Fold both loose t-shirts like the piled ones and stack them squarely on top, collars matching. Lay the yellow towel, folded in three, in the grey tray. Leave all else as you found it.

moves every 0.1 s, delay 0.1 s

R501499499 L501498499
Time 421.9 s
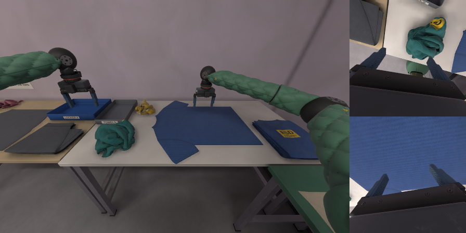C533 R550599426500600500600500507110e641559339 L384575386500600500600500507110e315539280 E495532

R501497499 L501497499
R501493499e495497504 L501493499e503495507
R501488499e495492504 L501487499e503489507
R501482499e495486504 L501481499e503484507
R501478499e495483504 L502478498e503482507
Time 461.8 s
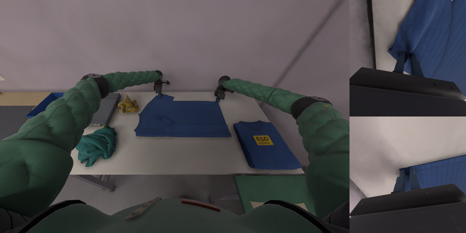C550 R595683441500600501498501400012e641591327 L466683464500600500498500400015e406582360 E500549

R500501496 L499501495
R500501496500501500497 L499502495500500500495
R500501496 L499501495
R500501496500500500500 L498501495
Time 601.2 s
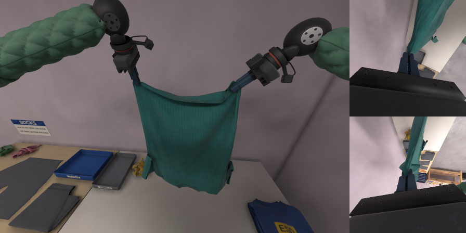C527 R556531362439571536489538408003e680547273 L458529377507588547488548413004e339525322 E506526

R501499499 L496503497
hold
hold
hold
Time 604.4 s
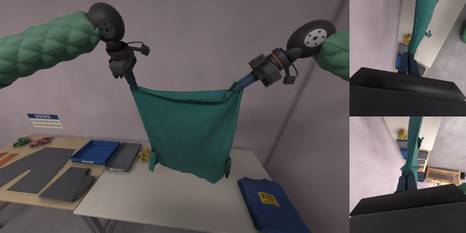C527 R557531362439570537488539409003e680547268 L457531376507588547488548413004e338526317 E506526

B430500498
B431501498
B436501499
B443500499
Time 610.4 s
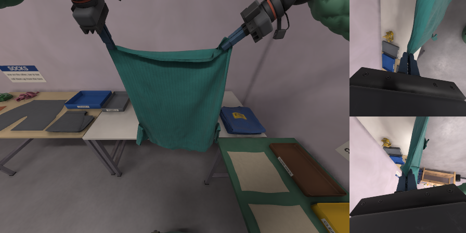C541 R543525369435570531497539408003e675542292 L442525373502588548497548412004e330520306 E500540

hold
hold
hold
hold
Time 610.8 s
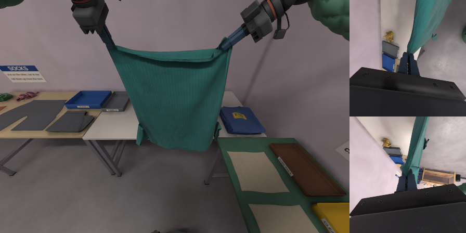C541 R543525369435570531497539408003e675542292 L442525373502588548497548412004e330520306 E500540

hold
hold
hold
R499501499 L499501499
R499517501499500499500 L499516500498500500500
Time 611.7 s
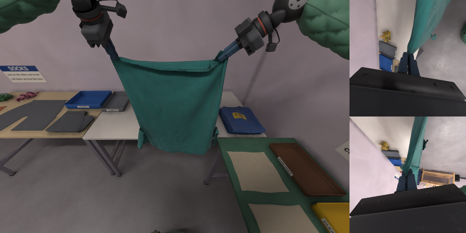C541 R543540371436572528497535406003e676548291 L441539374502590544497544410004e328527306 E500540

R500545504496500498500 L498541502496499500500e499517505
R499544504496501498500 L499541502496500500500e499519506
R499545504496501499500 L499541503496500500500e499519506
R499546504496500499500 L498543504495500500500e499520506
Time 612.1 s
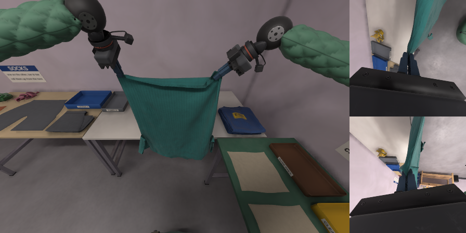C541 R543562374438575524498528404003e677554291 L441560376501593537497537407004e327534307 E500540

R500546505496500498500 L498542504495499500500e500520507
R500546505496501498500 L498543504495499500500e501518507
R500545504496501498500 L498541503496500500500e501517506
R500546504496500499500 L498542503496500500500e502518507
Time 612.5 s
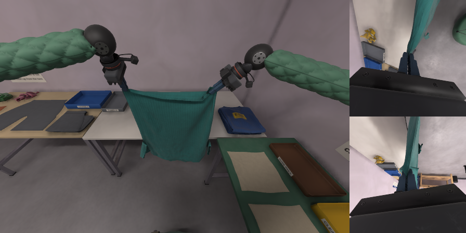C541 R543582376440577519498523403003e676560291 L440578378501595531498531405004e326541308 E500540

R499545504496500499500 L498541503496500500500e502518507
R500545505496501498500 L498542503496499500500e505518509
R500545506496501498500 L499542505496499500500e504518509
R500540512497501499500 L499539512496500500500e508517513
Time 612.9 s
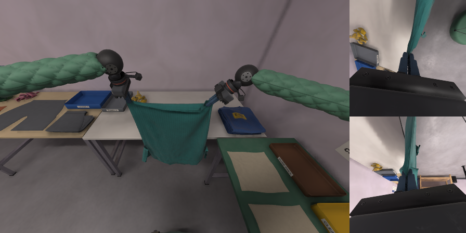C541 R543600379441579515498517402003e675566294 L440594380500596526499526404004e327548310 E500540

R500536517498501499500 L499537520496500500500e509516515
R500534521498501499500e487512519 L499536525496500500500e512516519
R500532521498500499500 L500535524497500500500e514515519
R500519513498500499500 L500520515
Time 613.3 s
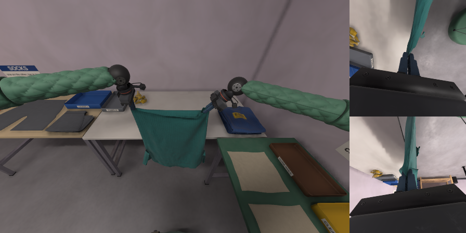C541 R543615386442580513498514401003e672571299 L440610389500598520499520402004e330554315 E500540

R500507503 L499507504500500500500
hold
hold
hold
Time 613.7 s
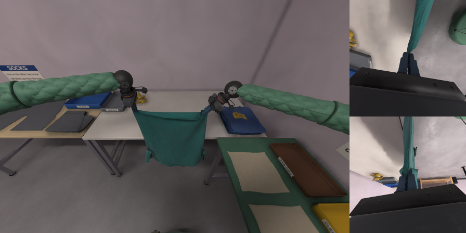C541 R543619388442581511498513401003e671572299 L440614391500598520499520402004e330555315 E500540

hold
R500500501 L500500501
R501499502 L501500501
L500499500
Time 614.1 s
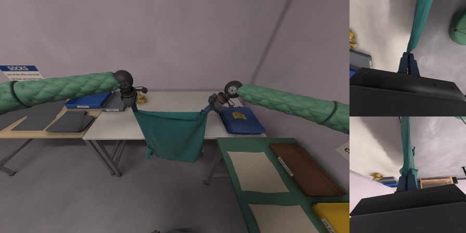C541 R543619389442581511498512401003e671572299 L440614392500598520499520402004e331555316 E500540

hold
hold
hold
L500498499
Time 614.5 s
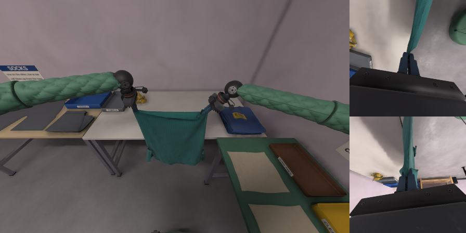C541 R543619389442581512498513401003e671572299 L440614392500598520499520402004e331555316 E500540

R500504502 L500504503499500500500
R499518509499501499500 L500518511498500500500
R499530516497501499500 L500531520496500500500
R499535520497501499500 L499536524496500501500
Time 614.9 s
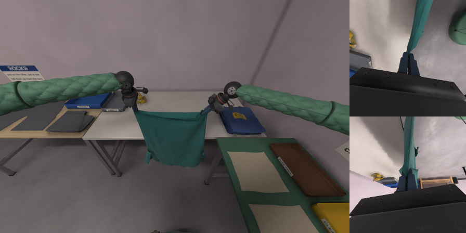C541 R543624392443581511497511401003e669575303 L440619395500598518499518402004e333558319 E500540

R500534522498501499500 L499536525497500500500e518514520
R499533521498501498500 L499536524497500500500
R500531522498501499500e481515520 L499533526497500500500
R500525527e479512522 L500528529
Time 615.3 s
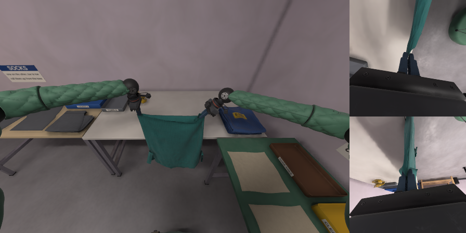C541 R543639401444582508497507400003e663581308 L440635406500599512498512401004e340563325 E500540

R501519531 L500522533
R499517532 L499520534
R499517533 L499520535
R500516532 L499519534
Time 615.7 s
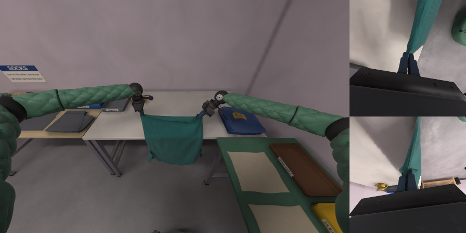C541 R543649414444582507496506400003e656585315 L440646420500599511498511401004e347568332 E500540

R500516532 L499520534
R500517532e472511524 L500519534e529513522
R500517533 L500520534e530514521
R500516533 L500520535e532516521
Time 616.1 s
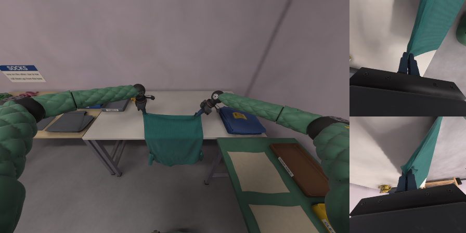C541 R544657430444582508496507400003e647589323 L440656436500599511498511401004e356573338 E500540

R499517532 L499520535e534517521
R500518533 L499519535e536517521
R500514528 L499516529e533516518
R500507515 L500509516e524511513
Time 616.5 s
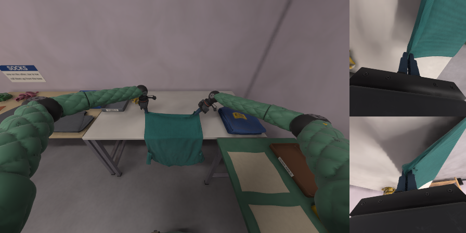C541 R544664442444582507496506400003e637593330 L441664449500599511498511401004e367578344 E500540

hold
hold
L499497497
hold
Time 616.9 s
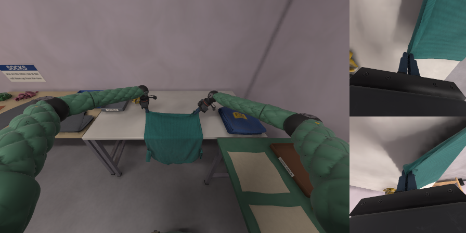C541 R544665444444582508496507400003e637593330 L441665451500599512498512401004e368577344 E500540

hold
hold
hold
hold
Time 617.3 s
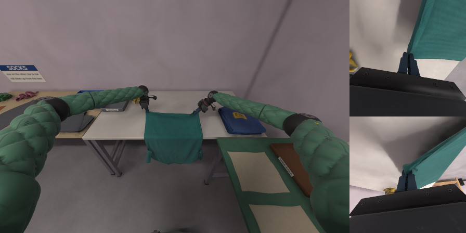C541 R544665444444582508496507400003e636593330 L441665452500599511498511401004e368578344 E500540

hold
hold
hold
hold
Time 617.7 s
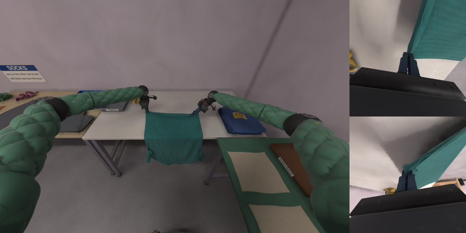C541 R544665444444582508496507400003e636593330 L441665452500599512498512401004e368578345 E500540

hold
hold
hold
B502500500
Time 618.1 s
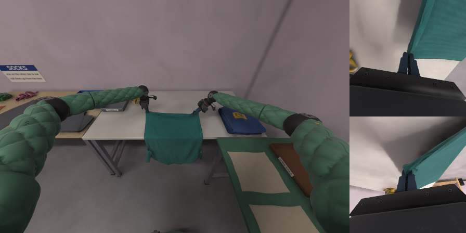C541 R544665444444582508496507400003e636593330 L441665451500599512498512401004e368578344 E500540

B503500500
B505500500
B506500500
B507500500
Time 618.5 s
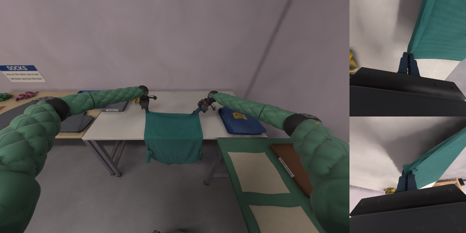C541 R544665444444582508496507400003e636593331 L441665452500599512498512401004e368578345 E500540

B509500500
B511500500
B512500500
B512500499
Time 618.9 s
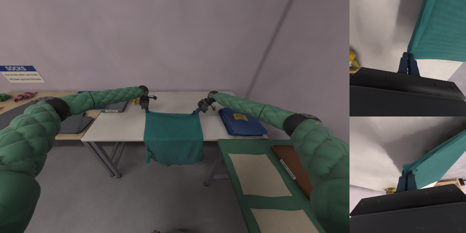C541 R544665444444582508496507400003e636593330 L441665452500599512498512401004e368578345 E500540

B514500499
B515500500
B517500500
B518500500
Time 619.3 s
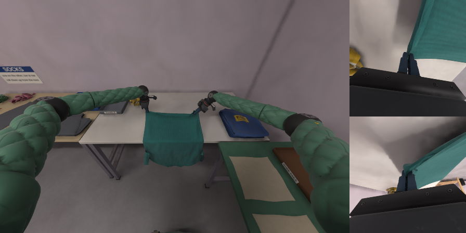C541 R544665444444582508496507400003e636593330 L441665452500599512498512401004e368578345 E500540

B519501500
B520501500
R500498499500500499500 B521500499
B521500499
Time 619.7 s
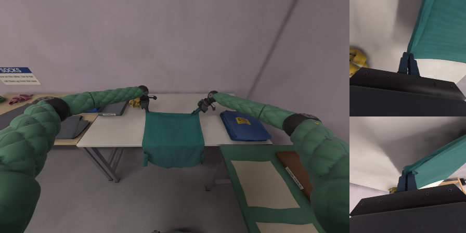C541 R544665444444582508496507400003e637593331 L441665452500599511498511401004e368578346 E500540

B523500500
B524500500
B524500500
B525500499
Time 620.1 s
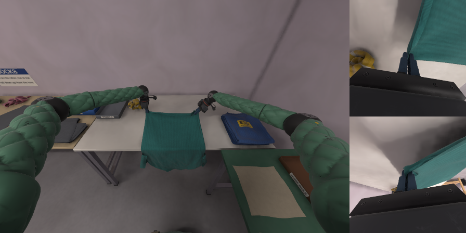C541 R544665444444583508496507400003e636593331 L441665452500599512498512401004e368578345 E500540

B525500499
R500497498 B526500499
B525501500
B526501500
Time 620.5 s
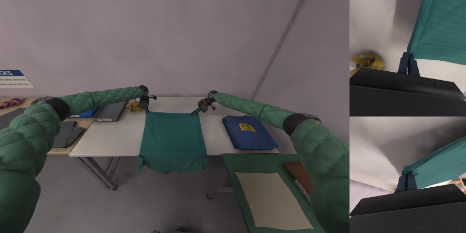C541 R544665444444583508496507400003e636593332 L441665452500599512498512401004e368578346 E500540

B526500500
B527500499
B527500499
B527500499
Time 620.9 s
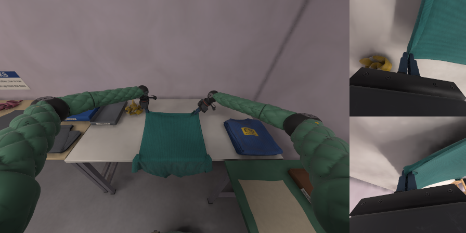C541 R544665444444583508496507400003e637593332 L441665452500599512498512401004e368578346 E500540

B527500500
B527500500
B527500500
B527500499
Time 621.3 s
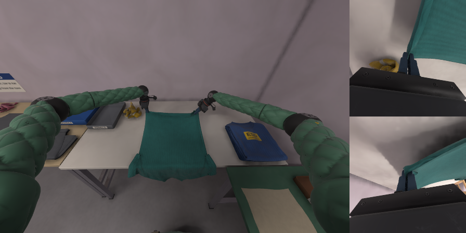C541 R544665444444583508496507400003e636593332 L441665451500599512498512401004e368578346 E500540

B526501499
B525501500
B525500500
B524500500
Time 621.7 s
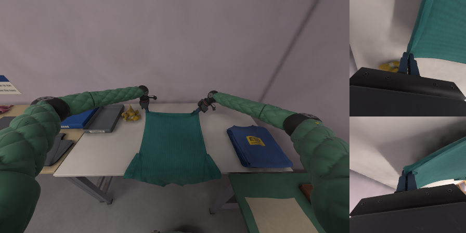C541 R544665444444583508496507400003e637593331 L441665451500599512498512401004e368578345 E500540

B524500499
B523500499
B522500500
B521500500
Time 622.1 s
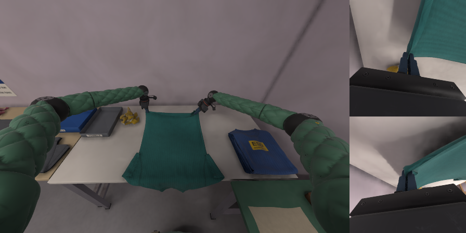C541 R544665444444583508496507400003e636593330 L441665451500599512498512401004e368578344 E500540

B520500500
B519500500
B519500500
B517500499
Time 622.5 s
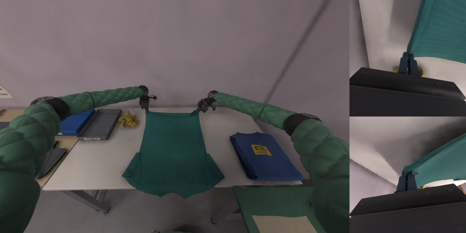C541 R544665444444583508496507400003e637593331 L441665451500599512498512401004e368578345 E500540

B516501499
B515501500
B514500500
B513500500
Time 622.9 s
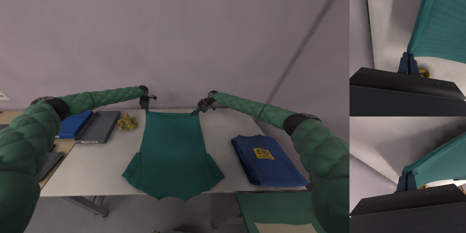C541 R544665444444583508496507400003e637593330 L441665451500599512498512401004e368578344 E500540

B511500500
B509500500
B508500500
B507500500
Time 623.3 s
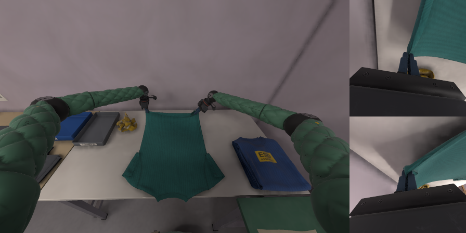C541 R544665444444583508496507400003e637593330 L441665451500599512498512401004e368578344 E500540

B506500499
B504500499
B502500500
hold
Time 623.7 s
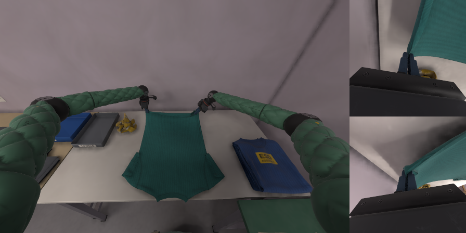C541 R544665444444583508496507400003e636593330 L441665451500599512498512401004e368578344 E500540

hold
hold
hold
hold
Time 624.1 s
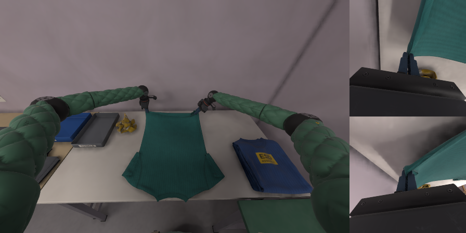C541 R544665444444583508496507400003e636593330 L441665452500599512498512401004e368578345 E500540

L500498499
E500505
E500519
E500534
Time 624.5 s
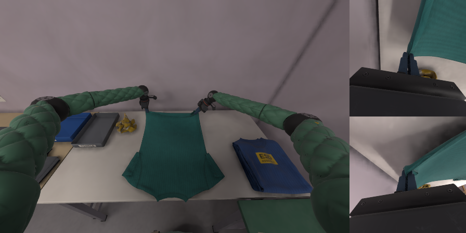C542 R544665444444583508496507400003e636593330 L441665451500599512498512401004e368577344 E500541

R500498498 E500537
hold
hold
hold
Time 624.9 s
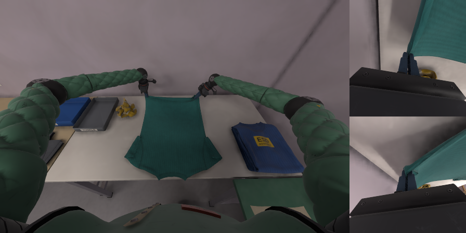C550 R544662445444583508496507400003e636590332 L440662452500599512499512401004e368574345 E500548

hold
hold
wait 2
R500505502499500497500 L499506501498500500500
R500513506498499493500 L499514503497500500500
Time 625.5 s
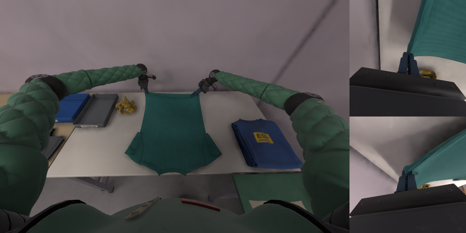C550 R544664446446584507497506400003e636590333 L440664453500600510499510401004e368575346 E500549

R499518508498499491500 L500520504496499500500
R499517508498499491500 L500519505496499500500
R500516507498499491500 L499518504496499500500
R499516506497499491500 L500517504496500500500
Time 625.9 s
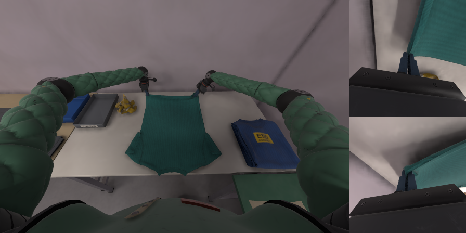C550 R544672449457590503499503400003e628590337 L440672455500600504500504400004e374580348 E500549

R500516506498499491500 L500517504496500500500
R500515506498499491500 L500517503497499500500
R500509504 L500510502498499500500e524511508
R500502501 Le519506507
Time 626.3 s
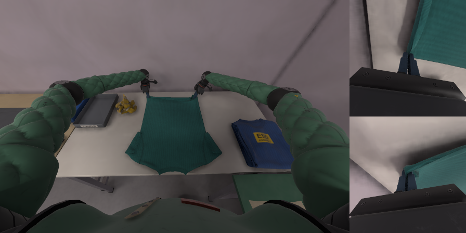C550 R544677451466594500500500400003e620590342 L440678457500600500501500400004e380584349 E500549

L500497499
hold
hold
hold
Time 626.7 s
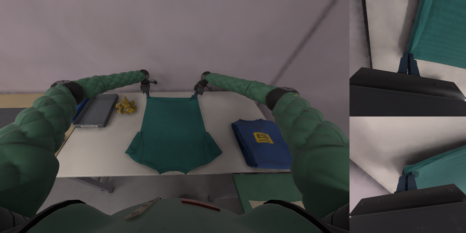C550 R544677452465594500500500400003e620590342 L440678457500600500500500400004e380584350 E500549

hold
R500498498 L500498498
hold
hold
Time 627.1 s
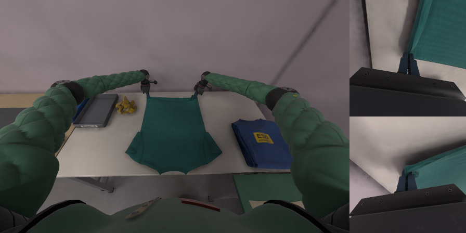C550 R544677451465594500500500400003e620590342 L440678457500600500500500400004e380584350 E500549

hold
hold
R500498499500500499515 L500498499500500500510
L500499499500500500506
R499497498500500500532 L500499499500500500516
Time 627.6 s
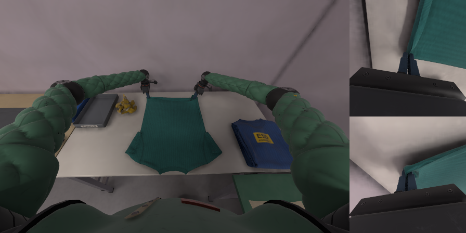C550 R544677451466594500500500400003e620590342 L440678457500600500500500400014e380584350 E500549

R500497497 L500499499
R500497497500500500540 L500499499500501500514
R501498497500500500540
R500498497500500500540 L500500499500500500510
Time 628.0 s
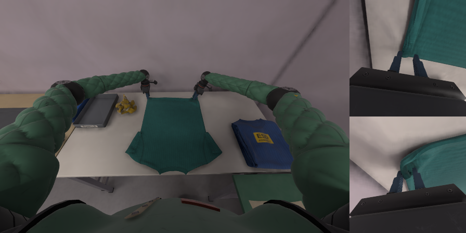C550 R543677451466594500500500400045e621590342 L440679457500600500499500400030e380584350 E500549

R500497497500501500525
R500497497500500498500e487500507
R498497495500500493500e483494511
R494497492500500488500 L500497500
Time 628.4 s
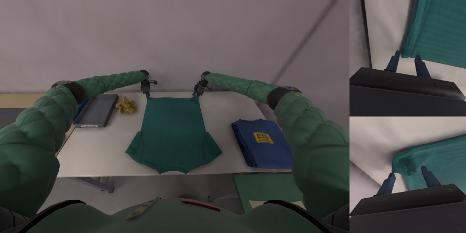C550 R543676450469595500500500400070e621587342 L440679457500600500500500400040e380584350 E500549

R492497491500500484500
R492497491500500483500 L499496500
R493496491500500484500 L499496500
R494497491500500485500 L500497501
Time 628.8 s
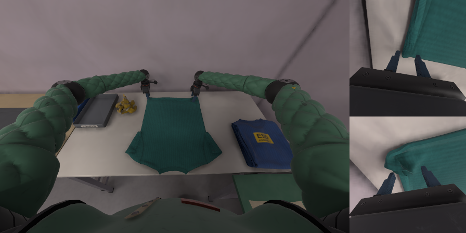C550 R540676446492600500500500400070e616581347 L440678457500600500500500400040e381584350 E500549

R496504494500500490500 L501500501
R500512497e480510506 L500503501
R501517498e483512504 L500505501
R501515499500500500494e483514504 L501504501
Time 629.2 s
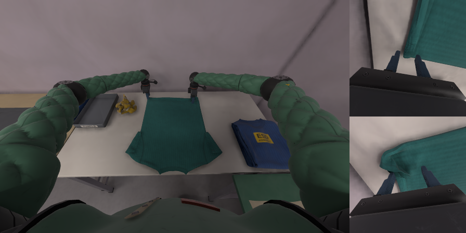C550 R539680445500600499500499400070e611581349 L440680458500600500500500400040e383585350 E500549

R501508505 L500502501
R501502511501500500488 L500500502
R500498514 L500499503
R501498514500500500492 L500499503
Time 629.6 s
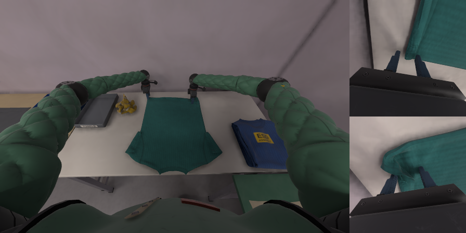C550 R540683449500600500500500400058e608583350 L440681460500600500500500400040e384586351 E500549

R501498514 L500499503
R501498513500500500496 L500499502
R501498513 L501498502
R501498514501500500495 L501498502
